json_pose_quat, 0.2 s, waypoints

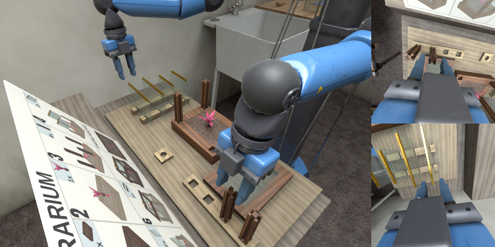R 529 -400 178, 1 15 -99, 100 -5 0, 33. L 594 133 161, 15 -1 -99, -4 -100 0, 42. Base. Camera 809 249 540, -48 -57 -67, -76 65 -2
{"right": {"position": [0.529, -0.400, 0.178], "rotation": [0.051, -0.721, -0.689, -0.054], "gripper": 0.033}, "left": {"position": [0.594, 0.133, 0.161], "rotation": [0.001, 0.997, -0.022, 0.074], "gripper": 0.042}, "base": [0.000, 0.000, 0.000]}

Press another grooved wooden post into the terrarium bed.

{"left": {"position": [0.593, 0.133, 0.136]}}
